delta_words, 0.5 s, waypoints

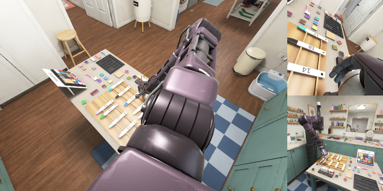R -9 631 439, -5 100 0, -35 -2 94, 27, tips 13 20 105, 20 59 105, 5 59 106, -9 34 55, -18 33 50. Base. Head -64 56. Camera 707, 0 83 56, 100 0 0

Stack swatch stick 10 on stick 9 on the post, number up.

R left 7 down 50 near 56 ccw 26 open 1t499499500i500501500m500500500r500499499l500500500 B500500500 E500500
